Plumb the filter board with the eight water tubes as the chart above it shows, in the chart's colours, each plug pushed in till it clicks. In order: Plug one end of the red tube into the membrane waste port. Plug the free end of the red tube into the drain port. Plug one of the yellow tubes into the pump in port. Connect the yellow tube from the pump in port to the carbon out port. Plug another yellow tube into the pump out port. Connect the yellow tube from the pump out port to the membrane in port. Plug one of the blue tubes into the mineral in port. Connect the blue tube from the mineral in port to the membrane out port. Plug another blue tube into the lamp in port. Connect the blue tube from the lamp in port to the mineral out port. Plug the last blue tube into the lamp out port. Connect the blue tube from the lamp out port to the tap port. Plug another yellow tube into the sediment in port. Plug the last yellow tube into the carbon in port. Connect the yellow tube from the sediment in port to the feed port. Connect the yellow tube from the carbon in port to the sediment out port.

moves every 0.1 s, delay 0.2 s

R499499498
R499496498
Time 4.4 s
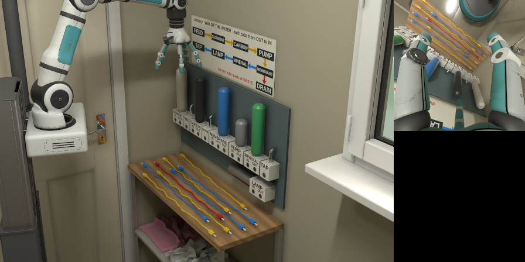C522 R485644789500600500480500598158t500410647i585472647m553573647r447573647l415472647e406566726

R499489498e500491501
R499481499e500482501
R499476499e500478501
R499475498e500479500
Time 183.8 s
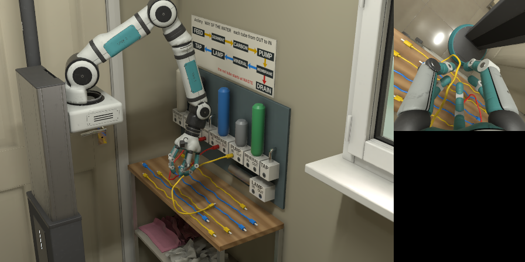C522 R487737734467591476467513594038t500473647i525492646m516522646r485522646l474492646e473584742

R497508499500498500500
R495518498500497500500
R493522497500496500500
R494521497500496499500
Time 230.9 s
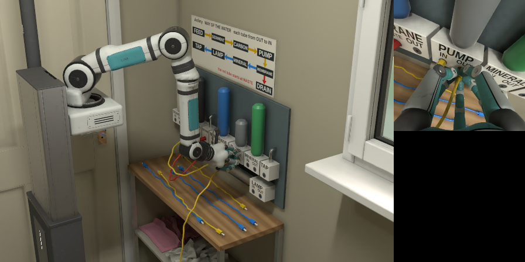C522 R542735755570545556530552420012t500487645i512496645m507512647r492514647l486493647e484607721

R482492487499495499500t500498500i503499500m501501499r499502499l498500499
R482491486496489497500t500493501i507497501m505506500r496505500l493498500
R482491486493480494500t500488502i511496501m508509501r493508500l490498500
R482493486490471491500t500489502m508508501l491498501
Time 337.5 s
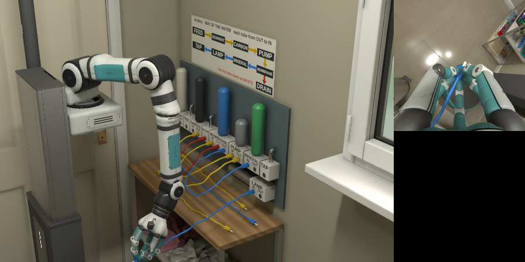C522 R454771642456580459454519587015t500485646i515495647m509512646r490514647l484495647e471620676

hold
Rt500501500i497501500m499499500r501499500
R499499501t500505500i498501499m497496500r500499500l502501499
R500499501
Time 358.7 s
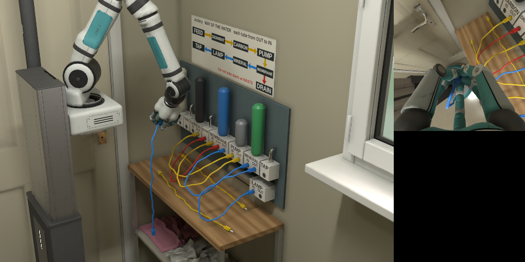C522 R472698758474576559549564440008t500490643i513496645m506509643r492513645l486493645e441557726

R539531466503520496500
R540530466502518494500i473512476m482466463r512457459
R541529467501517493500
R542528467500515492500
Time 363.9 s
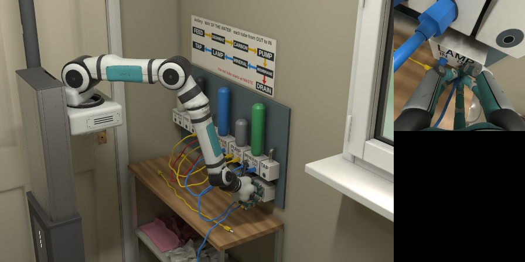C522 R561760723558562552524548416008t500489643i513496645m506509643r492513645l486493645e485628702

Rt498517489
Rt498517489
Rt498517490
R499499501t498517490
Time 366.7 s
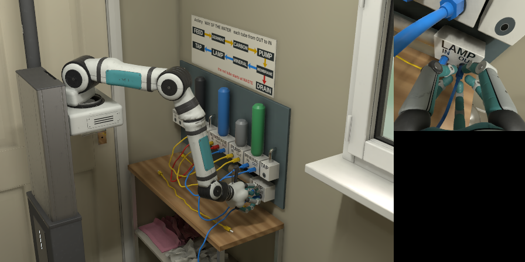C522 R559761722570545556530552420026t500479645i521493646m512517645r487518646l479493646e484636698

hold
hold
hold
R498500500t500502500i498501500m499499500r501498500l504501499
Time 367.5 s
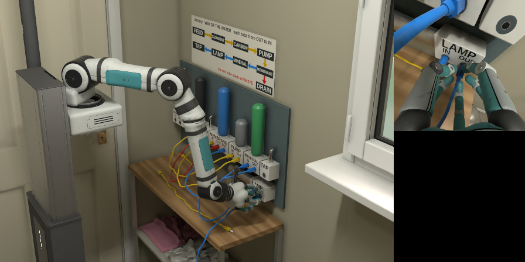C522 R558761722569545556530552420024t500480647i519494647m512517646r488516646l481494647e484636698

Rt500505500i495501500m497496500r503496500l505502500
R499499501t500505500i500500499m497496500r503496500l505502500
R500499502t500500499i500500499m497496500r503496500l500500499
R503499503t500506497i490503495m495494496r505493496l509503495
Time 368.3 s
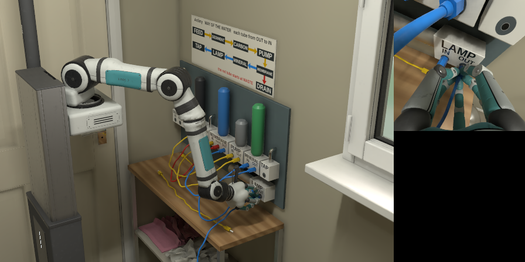C522 R559761722569546556530552420010t500487646i514496646m507510646r492511647l487496646e484636698

R513500509r524466461l540513461
R512500508m477469464r524467462l540513462
hold
hold
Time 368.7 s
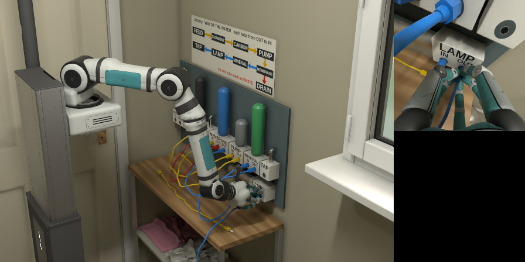C522 R560761723570545556530552420009t500489645i513496646m507510645r492512646l487496646e485637700

R511500508
hold
hold
hold
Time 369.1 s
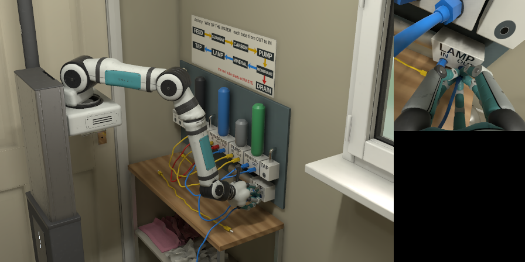C522 R560761723570545556530552420009t500489645i513496645m507510645r492512646l487496646e485637700

hold
hold
hold
hold
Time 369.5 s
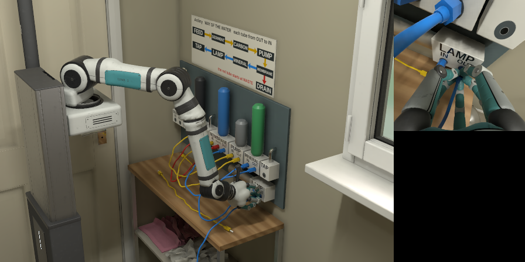C522 R560761723570545556530552420009t500489645i513497645m506511645r493513646l487496646e485637700

hold
hold
hold
hold
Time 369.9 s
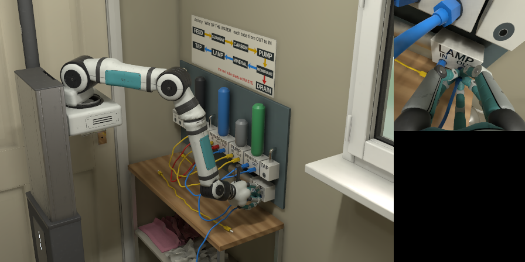C522 R561760723570545556530552420008t500490644i511497644m505511644r493513646l488494646e485637700

hold
hold
hold
hold
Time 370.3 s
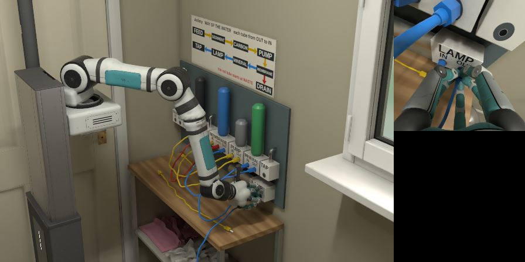C522 R561760723570545556530552420008t500490644i511497644m505511644r493513646l488494646e485637700

hold
hold
hold
hold
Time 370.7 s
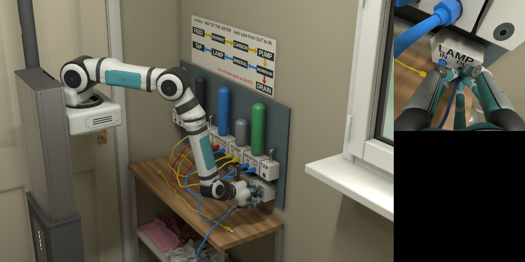C522 R561760723570545556530552420008t500490644i511497644m505511644r493513646l488494646e485637700

hold
hold
hold
hold
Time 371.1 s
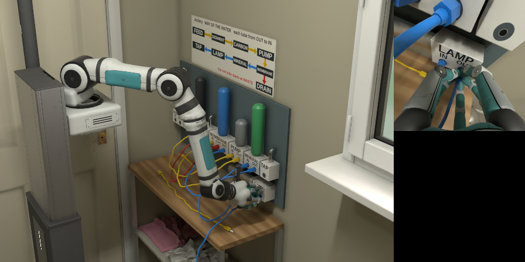C522 R561760723570545556530552420008t500490644i511497644m505511644r493513646l488494646e485637700

hold
hold
R503501503t500516490i477507484m487480484r514477482l525510482
R497500499t500502499i498501499m498498499r502497499l503501499
R494499498t500499500i500500499m499500500r499500500l499500500
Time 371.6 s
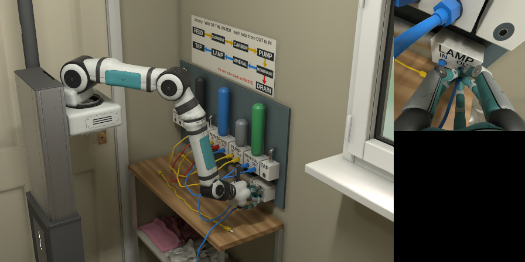C522 R561760723570545556530552420008t500490644i511497644m505511644r493513646l488494646e485637700

R493498497i500500499m500500499r500500499
R488497494t500500499i500500499m499500499r500500499l500500499
R484494491t500500499i501499500m499500499r500500499l500500499
R483492488498496498500t500496499i505498500m501503499r498503499l496499499
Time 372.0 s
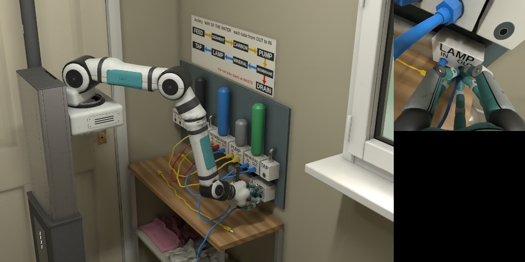C522 R560760723570545556530552420013t500487645i513497644m507513646r492515647l486493647e485636699

R483491487494491497500t500490501i509496501m506507501r494506500l491498500
R482492487489483494500t500488502i511496502m508508502r493507500l489498501
R484492488486476492500t500490502i509497502m507507502
R484493488484473491500r496503500
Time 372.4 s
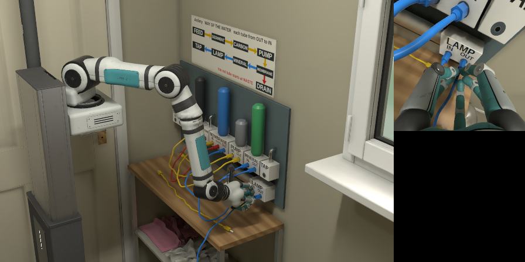C522 R553758718567546558536548420019t500484644i516495644m508515645r491517646l483493646e482632694

R484493488484472490500i503499501m502502500l498500500
R485493489484472490500r499500500
R485494490484472491500
R485495491484472491500m501500500
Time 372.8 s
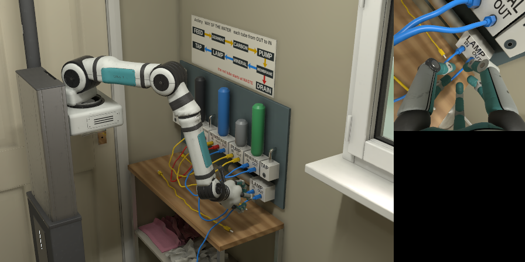C522 R546755713550553569569524432037t500474646i525492646m515521646r484522646l475491647e479628688

R485496491484471492500
R485496491485470493500
R486496491485470493500
R486496492486470493500
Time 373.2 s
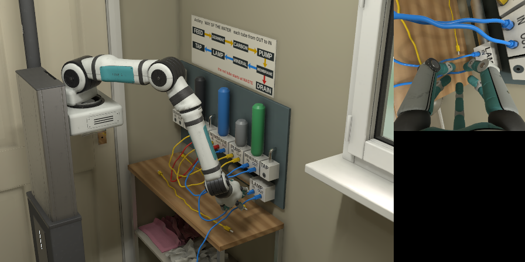C522 R538754708525566571595498469037t500474646i525492647m516522646r484522646l475491647e479623687

R486497493487470494500
R486497493487469495500
R486498493487469496500
R486499494488468496500
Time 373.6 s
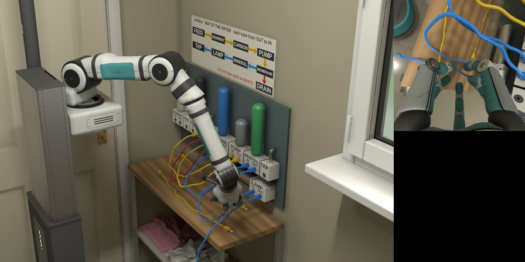C522 R532753705505577564599487508037t500474646i525492647m516522646r484522646l475491647e479620690

R486500494489468497500
R486502494489468498500
R487504496490468499500
R491507498491467500500
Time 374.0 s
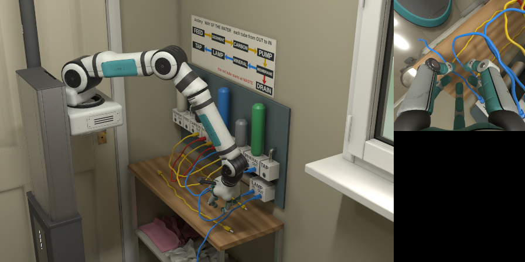C522 R526754701484587546583487554037t500474646i525492647m516522646r484522646l475491647e481616695

R495510501491467500500
R500512504491467500500
R504512507491467500500
R507510508492467500500
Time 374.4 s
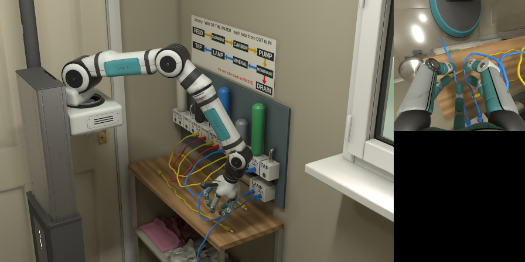C522 R522757699468592522548496588037t500474646i525492647m516522646r484522646l475491647e484617703

R507509508493468501500
R506507506494474501500
R505505505495480501500
R503502504496486501500
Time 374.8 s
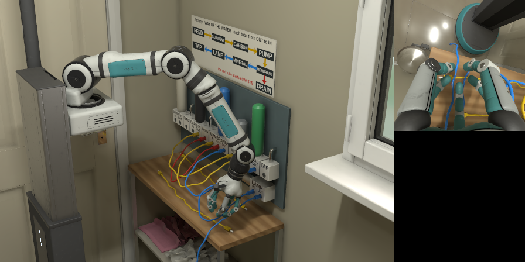C522 R525763701463593491496508600037t500474646i525492647m516522646r484522646l475491647e488623716

R502501503497491500500
R500500501499495500500
R499500501500497500500
hold
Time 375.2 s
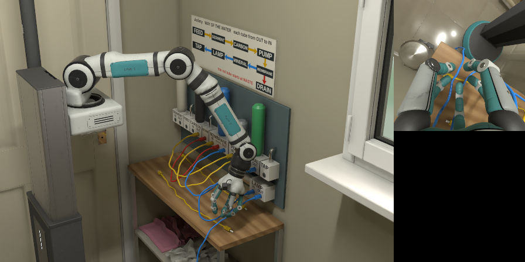C522 R527764702465591480478513597037t500474646i525492647m516522646r484522646l475491647e489624720

hold
hold
R496507499
R493514498
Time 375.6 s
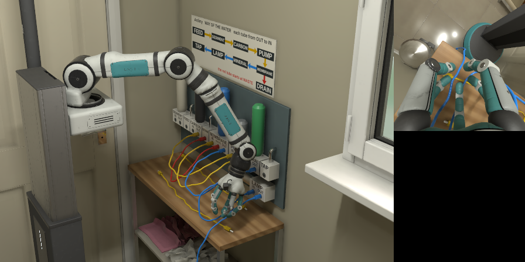C522 R527764702465591479476513596037t500474646i525492647m516522646r484522646l475491647e489624721

R492518498500499500500
R494517499
R495517500
R497514500
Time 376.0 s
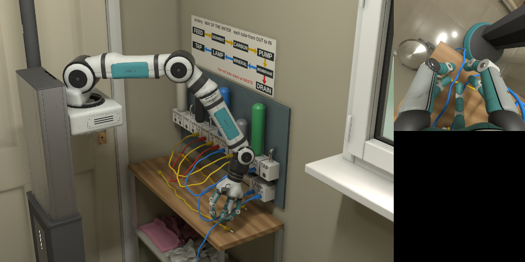C522 R525769701465591479475513596037t500474646i525492647m516522646r484522646l475491647e489628720

R498508500
R499502500
hold
hold
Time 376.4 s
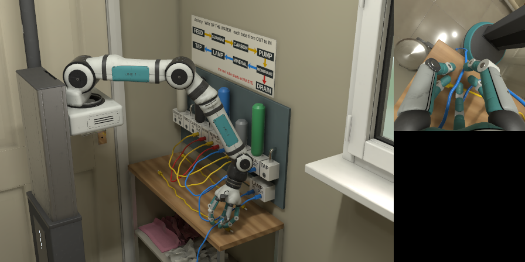C522 R524775701465591479475512596037t500474646i525492647m516522646r484522646l475491647e489633720

R499501500t500502500i497501500m498498500r502497500l503501500
R499503500t500506500i495501500m496495500r504495500l505502500
R498502500t500509500m497496500r503496500
R498501499t500504500i495502500m497496500r503496500l505502500
R497500499t500504500i495502500m497496500r503496500l505502500
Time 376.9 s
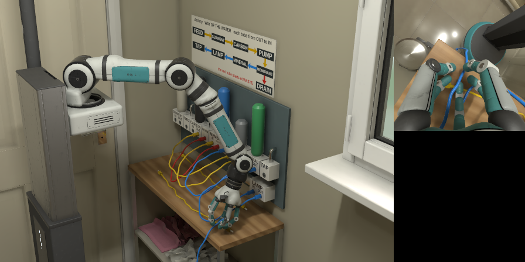C522 R524776701465591479475512596033t500476646i523492647m514520647r486520647l477492647e489634720

R497501498t500501500i499501499m499499499r501499499l502501499
R496501498t500504498i495502497m497495497r503495497l506502497
R495502498t500500501i498500500m499499500r501499500l502500500
R495502497t500501500i498500500m499499500r501498500l502501500
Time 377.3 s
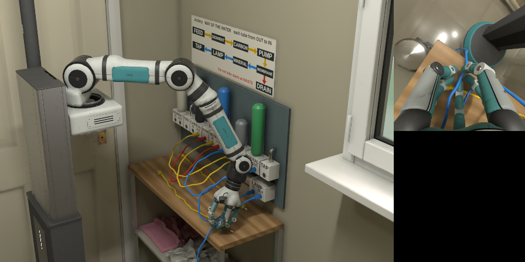C522 R523777701465591479475513596022t500482646i518494647m511515646r489516647l482494647e489635720

R494502497t500502499i496501498m498497498r502497498l504501498
R494502498t500500501i500500501m500500501r500500501l500500501
R495502498t500501500i499500500m500499500r500499500l501500500
Rt500503499i497501499m498498499r502497499l503501499
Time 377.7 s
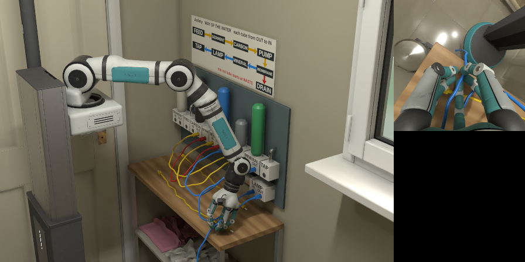C522 R521778700465591479475513596017t500484646i516495645m510513645r490513645l485495646e489635719

Rt500499500i501500501m500500501r500501501l499500501
hold
hold
hold
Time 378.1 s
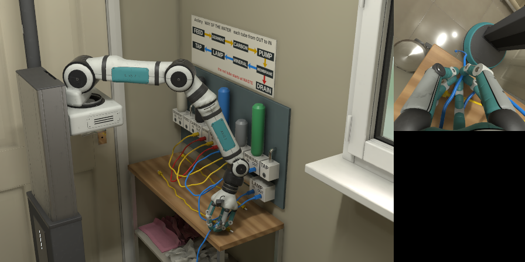C522 R520779699465591479475513596013t500485645i514495645m509513645r491512645l487496645e489635718

hold
hold
hold
hold
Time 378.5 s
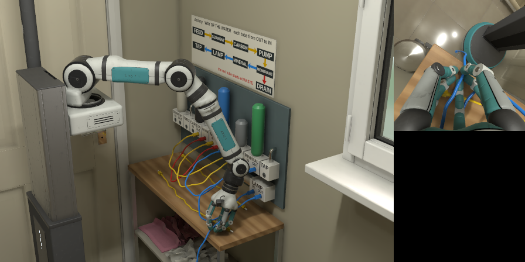C522 R520779699465591479475513596018t500483646i516495647m510514647r490514647l484495647e489635718

hold
hold
hold
hold
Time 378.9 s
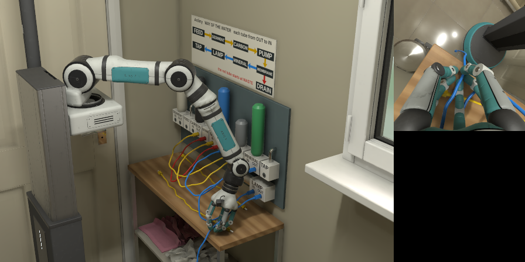C522 R520779699465591479475513596018t500483646i516495647m510514647r490514647l484495647e489635718

hold
hold
hold
hold
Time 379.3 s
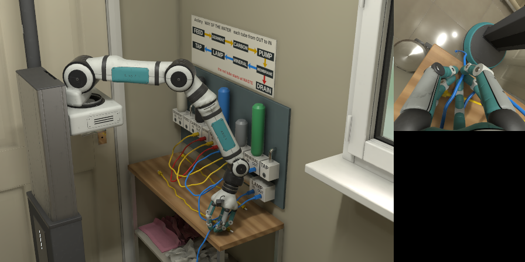C522 R520779699465591479475513596018t500483646i516495647m510514647r490514647l484495647e489635718

hold
hold
hold
hold
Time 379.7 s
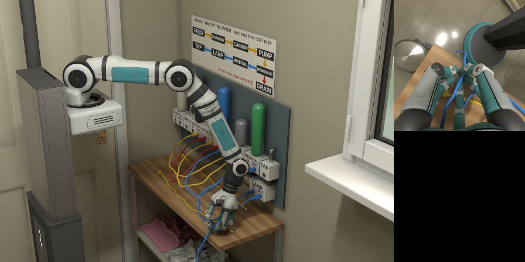C522 R520779699465591479475513596018t500483646i516495647m510514647r490514647l484495647e489635718

hold
Ri499500500r500499500l501500500
R498499499499500500500t500503500i496501500m498497500r502497500l504501500
R497499498499500501500t500501500i497501499m499498499r501498499l503501499
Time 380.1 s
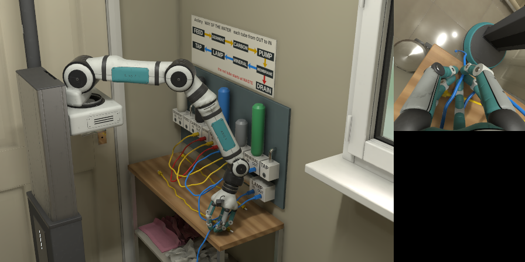C522 R520779699465591479475513596018t500483646i516495647m510514647r490514647l484495647e489635718

R495499498499500502500t500504498i494502496m496494496r504494496l507502496
R494499497499500502500t500502500i498501500m499498500r501498500l501500500
R491500495498500503500t500501500i498502500m500498500r501499500l502501500
R487500493496500505500t500503499i496503498m498496498r502497498l504502498
